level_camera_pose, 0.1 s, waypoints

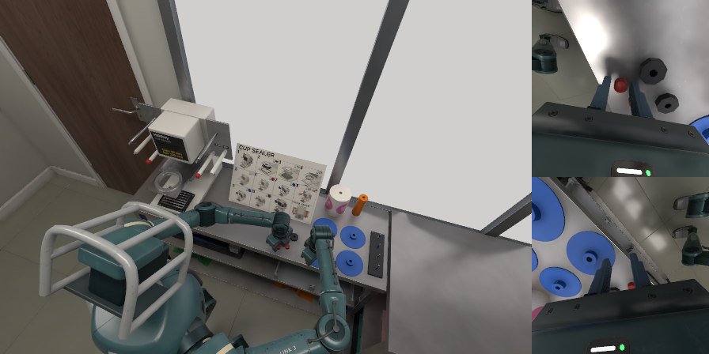R 210 1012 426, 0 100 0, -74 0 -67, 32. L 82 1082 515, 0 100 0, 75 0 66, 32. Base. Camera 1077, 2 76 64, 100 -3 0
R553753357500600500426500433032 L521771379500600500575500566032 B500500500

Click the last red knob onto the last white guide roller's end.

R553753357501600500426501433032 L521770379500600501575499566000
